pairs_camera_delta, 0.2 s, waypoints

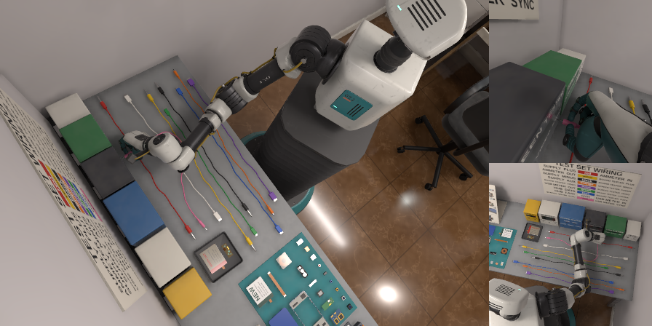R -408 -28 1076, -49 50 71, -61 -78 12, 0, tips 17 36 106, 20 55 109, 7 45 63, -10 43 56, -22 41 51. Base. Camera 1118, 18 -29 -94

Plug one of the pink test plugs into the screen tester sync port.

position x=-2 y=+7 z=-5 rotation rx=-0.1 ry=-0.1 rz=-0.1 thumb thumb_x=+3 thumb_y=+13 thumb_z=-8 index index_x=+1 index_y=-14 index_z=-9 middle middle_x=+0 middle_y=-1 middle_z=+0 ring ring_x=+0 ring_y=+0 ring_z=+0 little little_x=+1 little_y=-1 little_z=+0 | base forward=+0 left=+0 turn_left=+0.0
